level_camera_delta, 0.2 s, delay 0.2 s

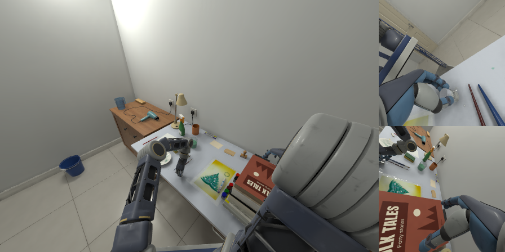R 360 449 363, 0 100 0, -5 0 100, 81, tips 13 -11 103, 20 89 104, 5 90 105, -8 34 57. L -65 756 551, 0 100 0, 33 0 95, 16, tips 13 -24 104, 20 -50 105, 5 -55 105, -9 -36 47. Camera 795, 0 56 83, 100 0 0

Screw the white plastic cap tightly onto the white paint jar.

R500500500t500500500i500500500m500500500r500500499 L500500500500500500486t503473488i498512495m500513495r500500500
